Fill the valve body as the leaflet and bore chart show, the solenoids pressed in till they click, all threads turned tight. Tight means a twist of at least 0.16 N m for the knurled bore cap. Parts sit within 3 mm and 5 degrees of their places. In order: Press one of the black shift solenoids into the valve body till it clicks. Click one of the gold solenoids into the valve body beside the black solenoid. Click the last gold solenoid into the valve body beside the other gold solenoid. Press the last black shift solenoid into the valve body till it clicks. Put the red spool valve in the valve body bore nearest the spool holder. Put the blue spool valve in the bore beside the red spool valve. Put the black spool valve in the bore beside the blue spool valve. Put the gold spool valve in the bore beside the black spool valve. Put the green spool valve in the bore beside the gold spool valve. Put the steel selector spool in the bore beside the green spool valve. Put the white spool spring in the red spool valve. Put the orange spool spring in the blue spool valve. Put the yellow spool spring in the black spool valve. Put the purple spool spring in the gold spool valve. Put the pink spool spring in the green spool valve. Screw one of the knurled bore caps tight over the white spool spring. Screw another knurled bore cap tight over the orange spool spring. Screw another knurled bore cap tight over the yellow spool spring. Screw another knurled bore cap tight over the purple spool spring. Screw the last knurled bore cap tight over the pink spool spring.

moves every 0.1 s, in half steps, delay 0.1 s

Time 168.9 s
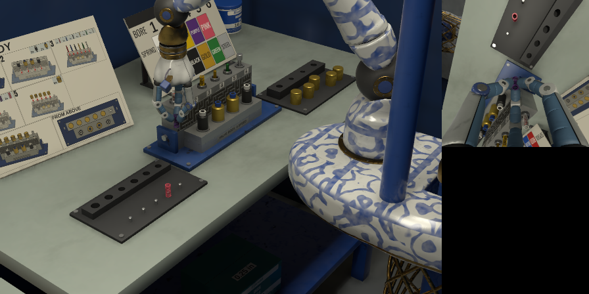C531 R475698615500600499421501561007t500488646i510506646m491506646e543591600

R536470590
R536472590
R536470592
R536468592
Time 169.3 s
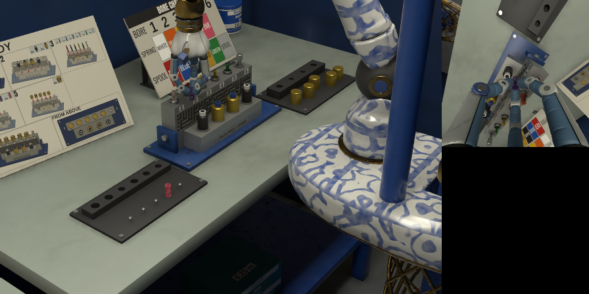C531 R483691636500600499421501561007t500488646i510506646m490506647e548588606

R536470592
R536472590502500500500
R534478584
R528494568
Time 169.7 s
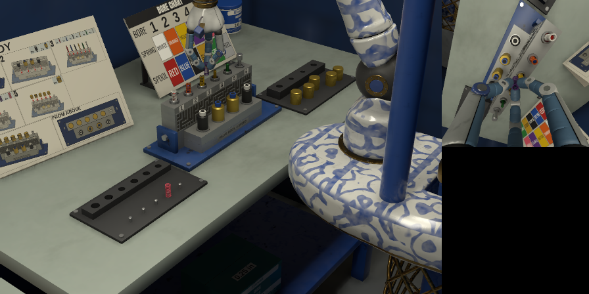C531 R492683658500600499421500561007t500488646i510506646m490506647e552588613

R520510550
R510516526
R502516508
hold
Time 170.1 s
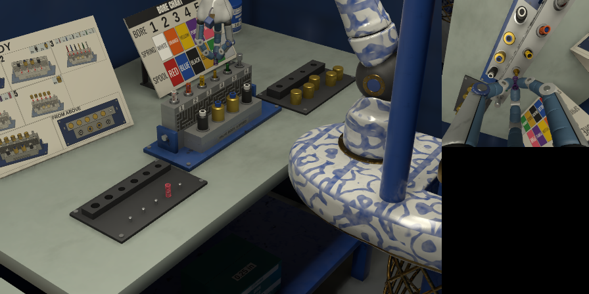C531 R496685668500600499421501561007t500488646i510506646m490505647e550590617

hold
R500500498m508493494
hold
hold
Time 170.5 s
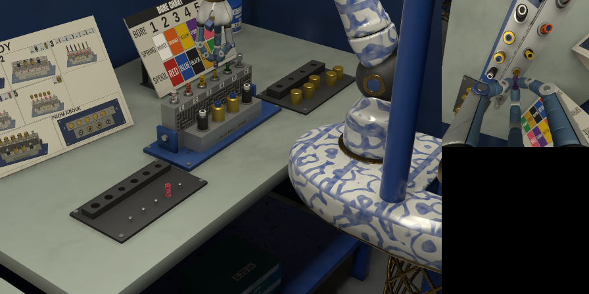C531 R496686667500600500421501561007t500488646i510506646m490505646e550590617

hold
hold
R500502500
R498506502m508495495
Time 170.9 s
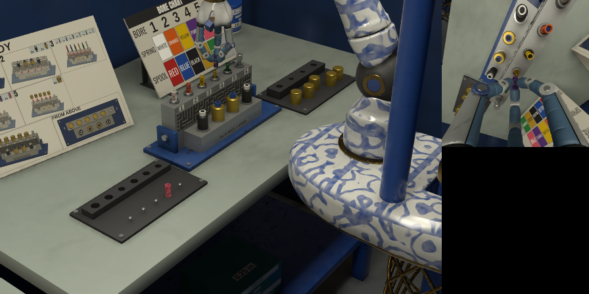C531 R496686667500600500421501561007t500488646i510506646m490505646e550590617

R496510502
R498510502
R500510500
R500510500
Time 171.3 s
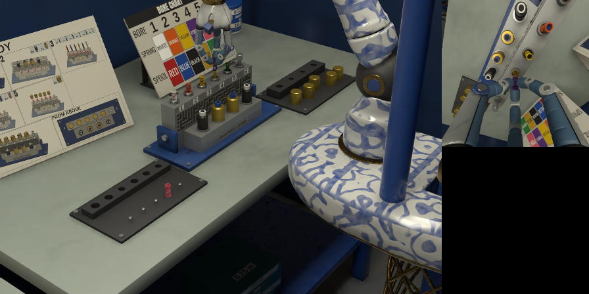C531 R495689668500600500421501561007t500488646i510506646m490505646e549591617

R500510500
R500510500
R500510500
R500510500
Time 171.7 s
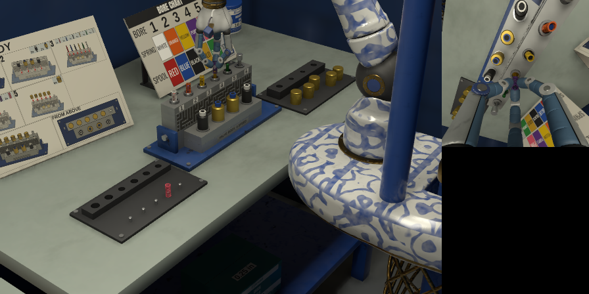C531 R495691668500600500421501561007t500488646i510506646m490505646e548591618

R500510500
R500510500i492494495m507494496
R500510502
R500510502
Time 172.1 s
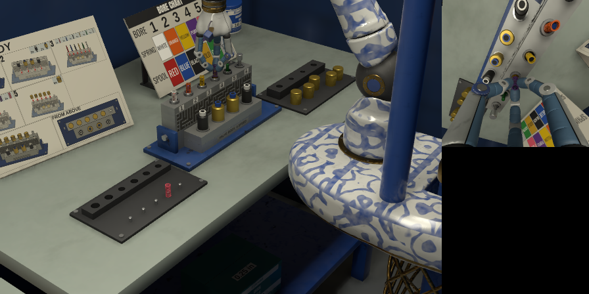C531 R495693668500600500421501561007t500488646i510506646m490505646e548592618

R500510500
R500510500
R500508500t500504498i496497498m504497498
Rt500499500i500499500m501500500
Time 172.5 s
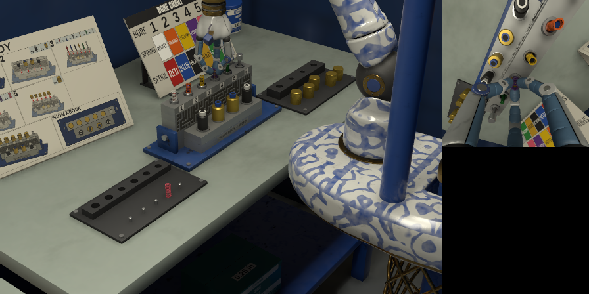C531 R495695668500600500421501561007t500488646i510505646m490505646e547592619

Ri501500500m499500500
Rt500499500i501501500m498501500
Rt500498500i502501500m498501500
Rt500497500i502502500m497502500
Rt500497500i503502500
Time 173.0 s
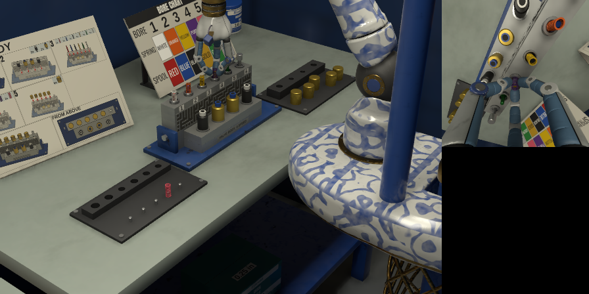C531 R495696668500600500421501561013t500485647i512507646m488506647e547592619

Rm497502500
hold
Ri501501500
Rm499501500
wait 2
R500482500
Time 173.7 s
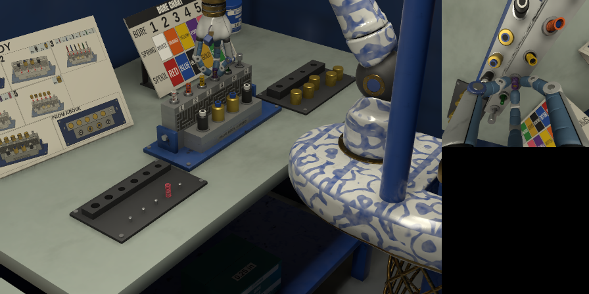C531 R495696668500600500421501561019t500482647i515509646m484509647e547592619

R500464498t500498500i502501500m499501500
R498456484
R492458468
R484476444
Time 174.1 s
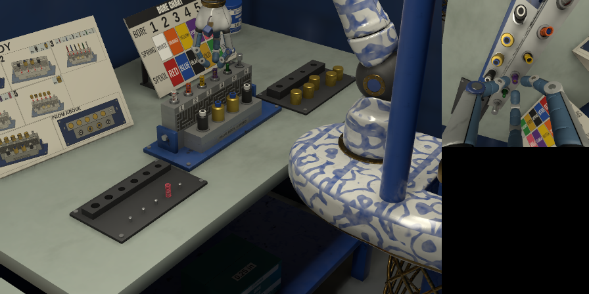C531 R494687664500600500421500561022t500481647i517510646m484509647e550590615

R478496422
R476512410
R473520406
R471522406
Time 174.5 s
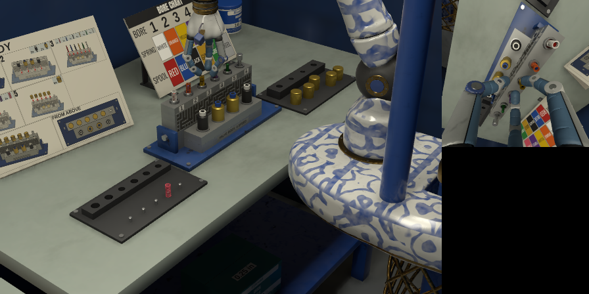C531 R490688648501600500421500561023t500481647i517510647m483509647e551588610

R471524406
R473524406
R473524404498502500500
R473522406
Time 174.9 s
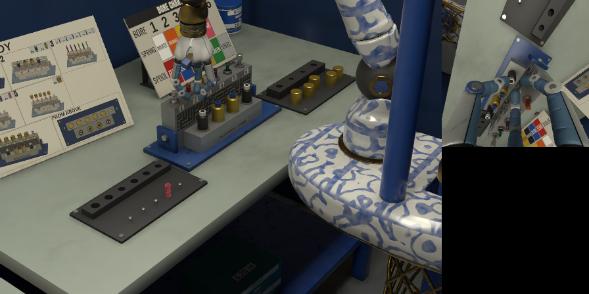C531 R483694624501600500421501562023t500481647i517510647m483509647e549588602

R473522406
R473522406
R471524406e472512464
R472530408e468516464
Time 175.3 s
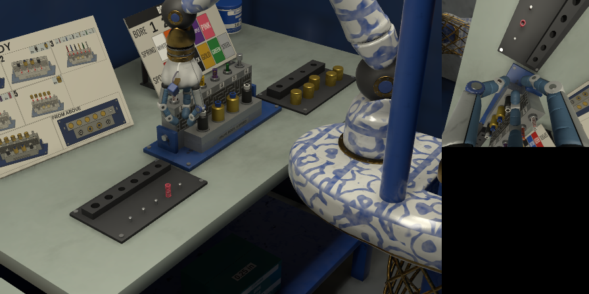C531 R477699603501600500422501562023t500481647i517510647m483509647e544590596

R476538410
R478550420498500500500
R480558430
R484558454
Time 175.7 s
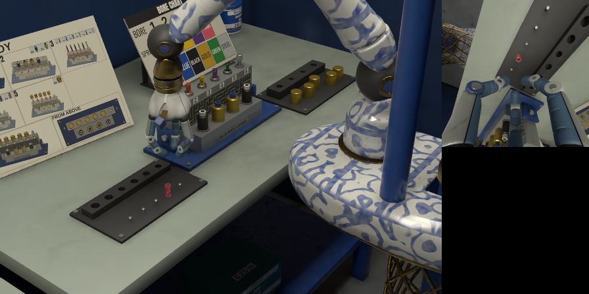C531 R473708587502600499422502562023t500480647i517510647m483509647e537594590

R494554476
R498538490
R500522498
hold
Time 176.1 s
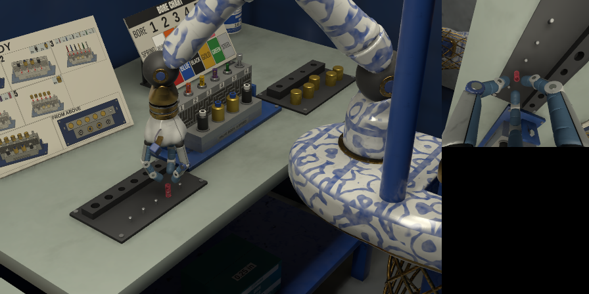C531 R471719581502600499422502562023t500480647i517510647m483509647e530599587

R502502502
hold
hold
hold
R498508502
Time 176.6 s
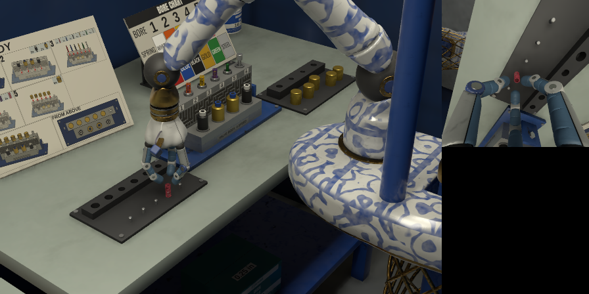C531 R472719582501600499422502562023t500480647i517510647m483509647e530600587

R498520502500498500500
R498524502
R500522502
R500516500
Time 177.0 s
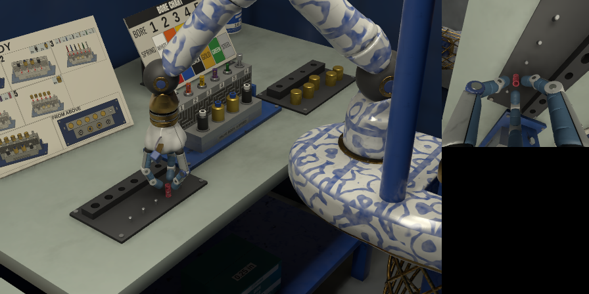C531 R471724582502600499421502562023t500480647i517510647m483509647e527602587

R500512500t500503500i498499500m502499500
R500506500t500505500i496498500m504498500
Rt500505500
Rt500505500i496498500m504497500
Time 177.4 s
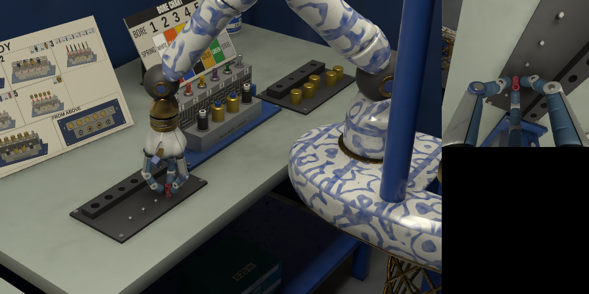C531 R471726582501600499421502562016t500485647i514508647m486508647e526603587

R500500500t500505500i496497500m504497500
Rt500505500i496497500m504497500
Rt500503500i498499500m505498500
Rt500503499i496498498m504498498
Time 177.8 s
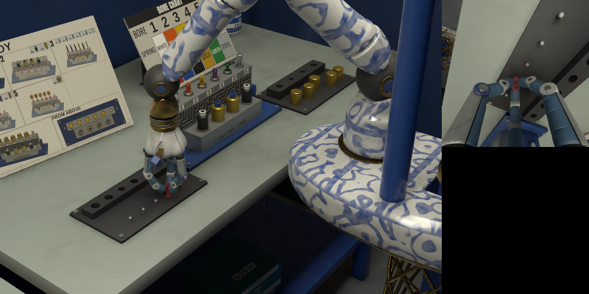C531 R471726582501600499421502562010t500488647i512507647m489506647e526603587

Rt500506496i492495495m508496495
R500498500t500508495i489494493m510494493
R502482500i490494494
R502466502m508495495
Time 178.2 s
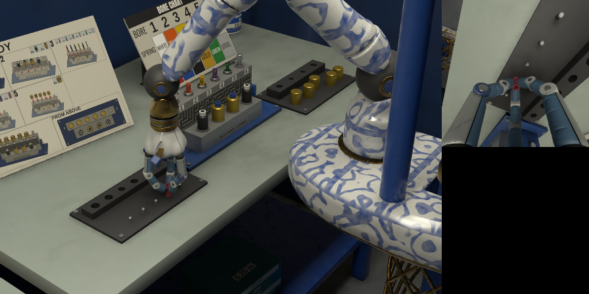C531 R471724582501600499421502562007t500489646i511506646m490505646e527602587

R504456510
R508454524
R518456550
R526460574
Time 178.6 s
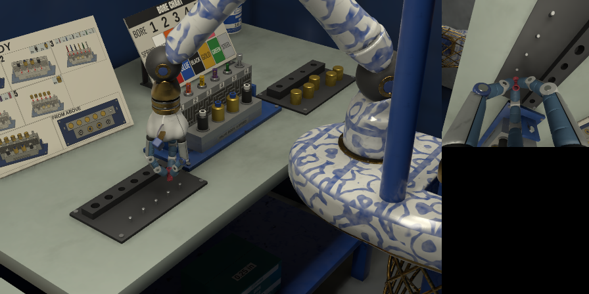C531 R473716586501600499421501561007t500489646i511506646m490505646e531598589

R530464586
R530466590
R530466590
R532466590
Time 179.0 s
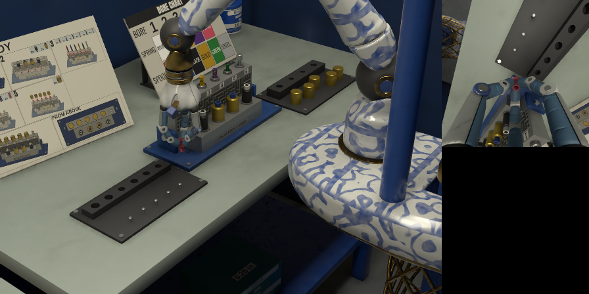C531 R479708605501600499421502561007t500489646i511506646m490505646e539592597

R532466590502500500500
R530466588
R530466588
R530466588
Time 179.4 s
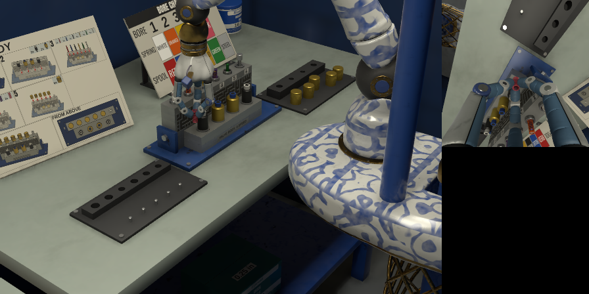C531 R486699627500600499421501561007t500489646i511506646m490505646e548588604

R532468588
R530466588
R530466590
R530466590
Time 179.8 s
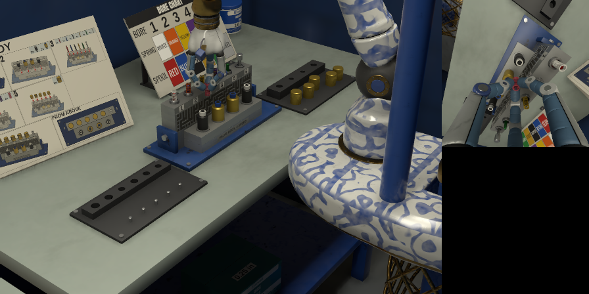C531 R493691647500600499421501561007t500489646i511506646m490505646e553587610

R530466588
R530468586
R532470588
R530474584
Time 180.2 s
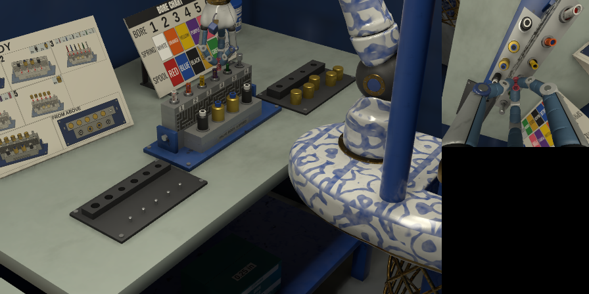C531 R500684667500600499421501561007t500489646i511506646m490505646e554588616

R522492566502500500500
R514508544
R508516522
R502516506
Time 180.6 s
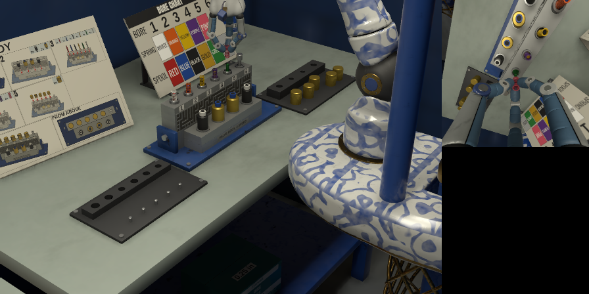C531 R504685678500600499421501561007t500489646i511506646m490505646e553590621

R500510500
hold
hold
hold
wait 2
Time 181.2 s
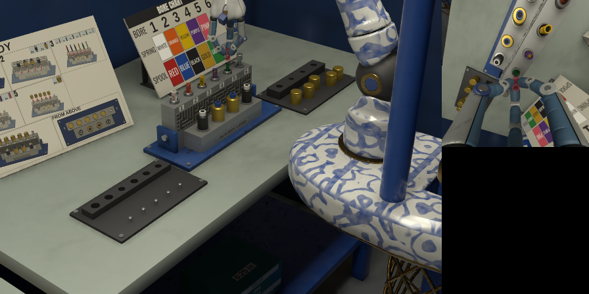C531 R504686678500600500421501561007t500489646i511506646m490505646e552590621

hold
R500502500
R500506500
R498510500
R498510502
R500510502
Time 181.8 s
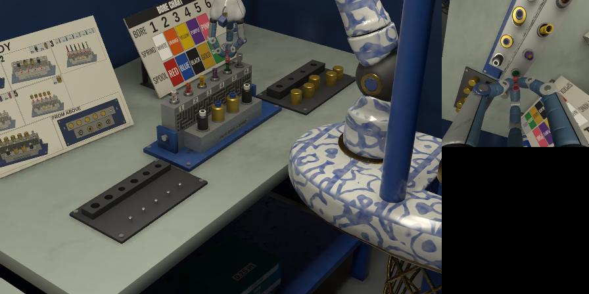C531 R503688678500600500421501561007t500489646i511506646m490505646e552591621

R500510500
R500510500
R500510500
R500510500
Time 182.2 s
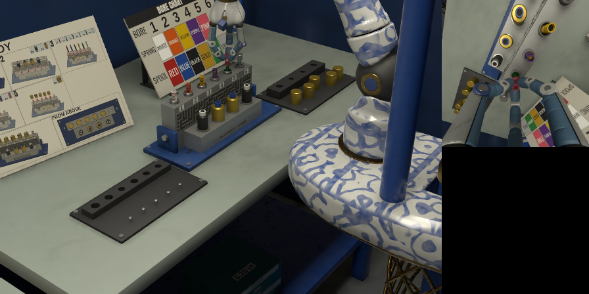C531 R503691678500600500421501561007t500489646i511506646m490505646e551591622

R500510500
R500510500
R502510500
R502510500
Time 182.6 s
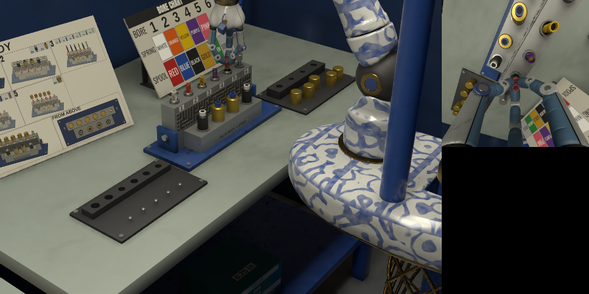C531 R503693678500600500421501561007t500489646i511506646m490505646e550592623

R500510500
R500510500
R500510500
R500508500t500503498i495497497m504497498
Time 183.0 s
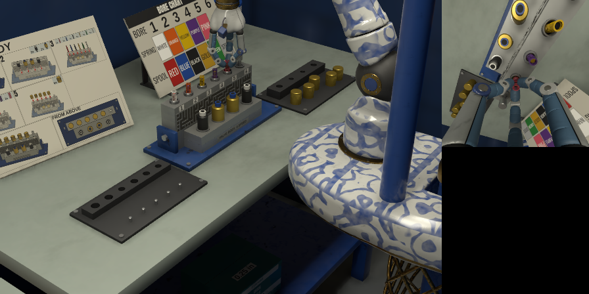C531 R503695678500600500421501561007t500489646i511506646m490505646e550593623

Rt500499500i499500500m501500500
Ri501501500m499501500
Rt500499500i501501500m499501500
Rt500498500i502501500m498501500
Rt500497500i502501500m497501500
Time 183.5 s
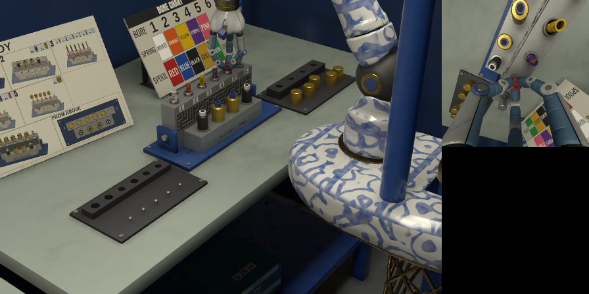C531 R503696678500600500421501561011t500487646i513507647m489507647e549593623

Rt500496500i503502500m497502500
Ri502501500m497502500
Rt500498500
hold
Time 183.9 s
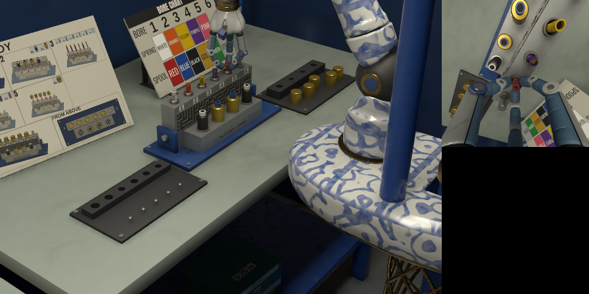C531 R503696678500600500421501561018t500483646i515509647m485508647e549593623

Rt500499500
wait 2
R500482500t500494500i505503500m495503500
R502464500t500489500i509506500m491506500
R514452504
R528452510m494503500
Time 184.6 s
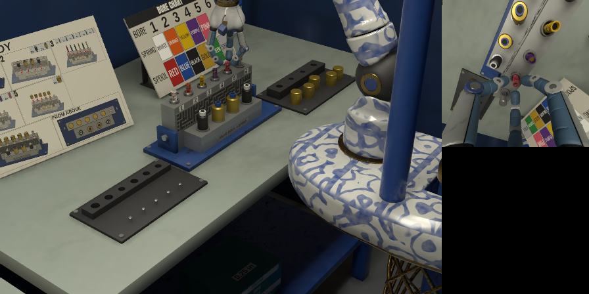C531 R504691678500600500421500561033t500475646i521512647m479512647e552591622

R552470518
R572492524
R584512528
R590526530
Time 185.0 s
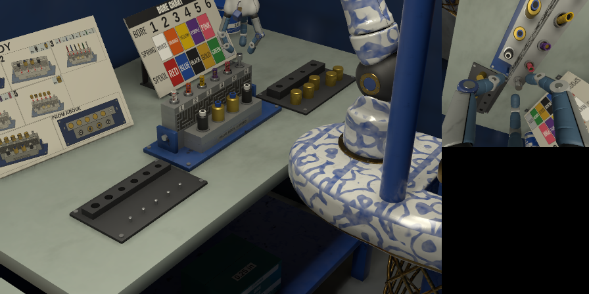C531 R516686682500600500421500561041t500471646i524514647m475514647e559588621

R590534532
R588540530
R584548528
R578556528
